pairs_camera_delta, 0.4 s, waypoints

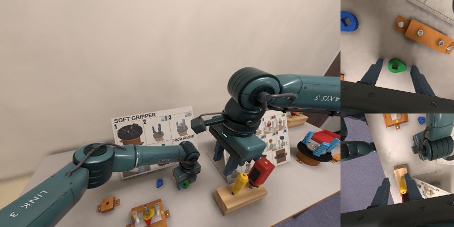R 139 132 325, 0 85 53, -30 -51 81, 34. L 71 322 570, 0 84 54, 88 -25 39, 61. Base. Head -8 32. Camera 591, 0 -85 -53

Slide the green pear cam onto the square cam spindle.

R: position x=+0 y=+0 z=+0 | L: position x=+0 y=+2 z=+1 rotation rx=+0.1 ry=+0.0 rz=+0.0 grip=-28 | head pan=+0.0 tilt=+0.1
